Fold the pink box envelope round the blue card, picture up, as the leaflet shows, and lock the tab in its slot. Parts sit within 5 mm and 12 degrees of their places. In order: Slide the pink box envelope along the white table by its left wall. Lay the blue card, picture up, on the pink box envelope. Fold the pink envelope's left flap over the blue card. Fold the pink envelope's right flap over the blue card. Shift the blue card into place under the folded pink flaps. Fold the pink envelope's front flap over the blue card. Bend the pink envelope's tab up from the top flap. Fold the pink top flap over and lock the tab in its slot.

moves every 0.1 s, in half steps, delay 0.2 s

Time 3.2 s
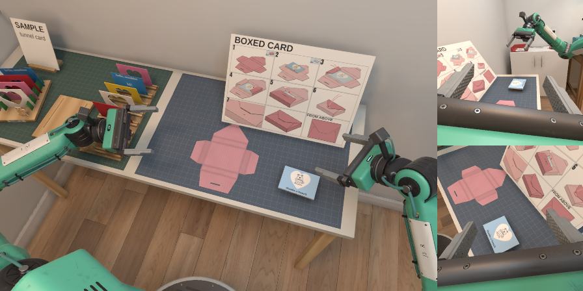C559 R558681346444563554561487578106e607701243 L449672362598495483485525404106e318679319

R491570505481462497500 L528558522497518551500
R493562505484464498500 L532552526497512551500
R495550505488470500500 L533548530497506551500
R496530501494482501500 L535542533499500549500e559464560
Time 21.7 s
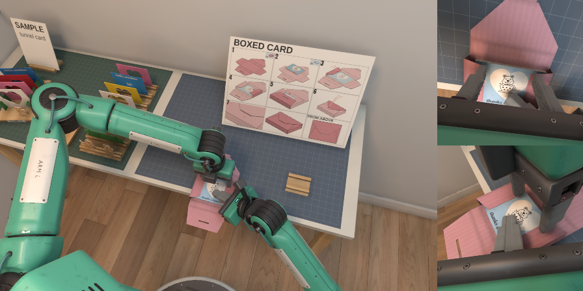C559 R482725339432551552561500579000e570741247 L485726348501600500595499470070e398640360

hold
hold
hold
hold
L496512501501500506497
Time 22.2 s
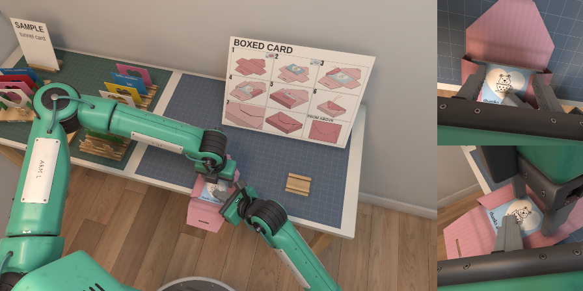C559 R482725339432551552561500579000e570741247 L486726348502600500595498470071e398641360

L494512501
L492512501
L490512501
hold
hold
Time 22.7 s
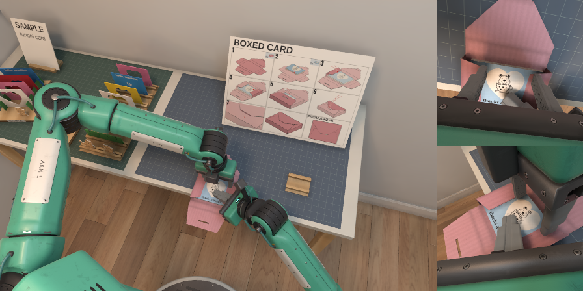C559 R482725339432551552561500579000e570741247 L486726348501600499595498470068e398641360

hold
R496486476497500496534 L490514501500500502496
R495466450 L488514502500500500500
R506466428495506493500
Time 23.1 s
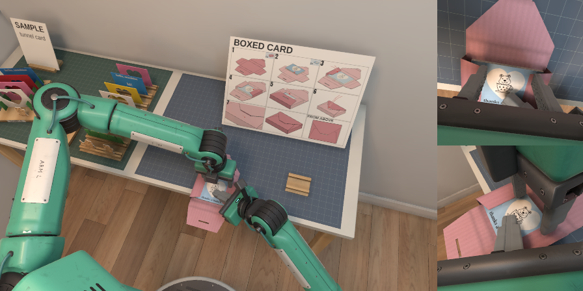C559 R482725339432552552561500579000e571741247 L486726348502600499595498470068e397641360

R522486416490512489500
R534502418486516486500 L494512501501500504500
R525506448490512489500
R510504482
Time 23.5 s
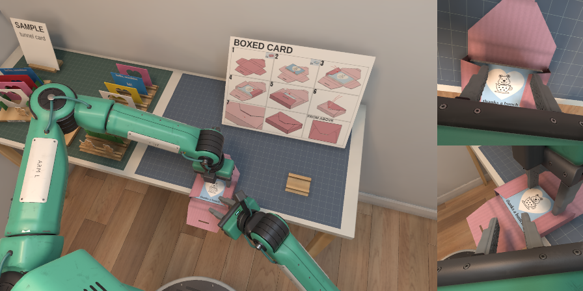C559 R485720323438558553566500576034e575740240 L485727348504600499595496470064e395641360

hold
hold
hold
hold
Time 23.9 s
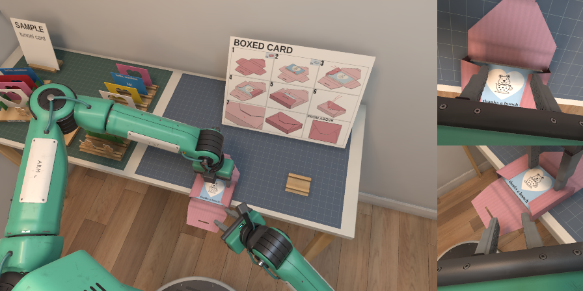C559 R487721319442562554568500573034e575739239 L485727348504600499595496470064e395641360

hold
hold
R498500500
hold
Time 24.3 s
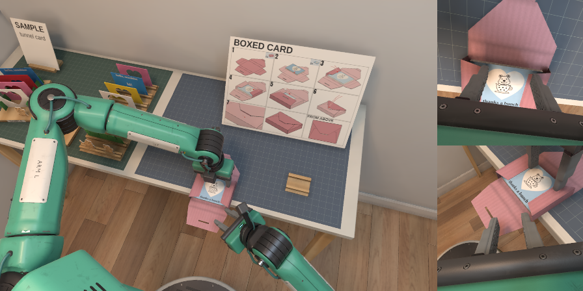C559 R487721319442562554568500573034e575739239 L485727348504600499595496469064e395641360

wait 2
R508504475500462500500e549464491 L498512498
R519506449500424498500e589430485 L500512498
R523510440500422500500e578434480 L502512498
R506522443500452502500e536468472 L504512497
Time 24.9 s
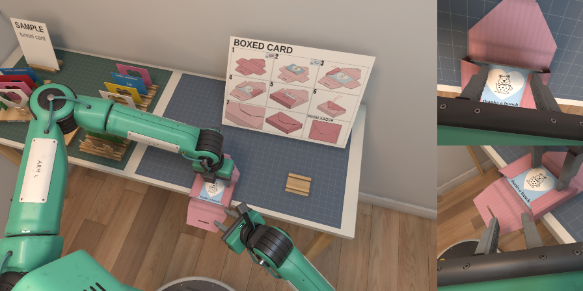C559 R488722316435562543555500584034e584733237 L485727348504600499595496469064e395642360

R486540449498478502500e508498460 L504512497
R478558459
R475556481
R472536518500500502500
